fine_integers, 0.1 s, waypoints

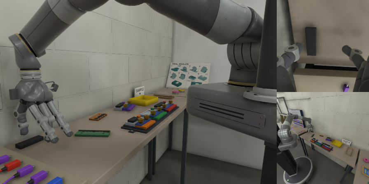R 442 543 848, 0 0 -100, -83 -56 1, 94, tips 0 -60 176, 30 119 162, 0 58 178, -30 125 157. Base. Camera -231 546 1085, 85 -50 -17, -50 -86 1
44192,54264,84820,27710,-14702,-47,9400,0,-5973,17616,3034,11883,16208,0,5757,17816,-3034,12453,15719,0,0,0

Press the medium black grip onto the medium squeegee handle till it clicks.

44166,54283,83098,27793,-14578,-31,9378,0,-5983,17609,3034,12438,15649,0,5753,17784,-3034,12336,15789,3,0,8
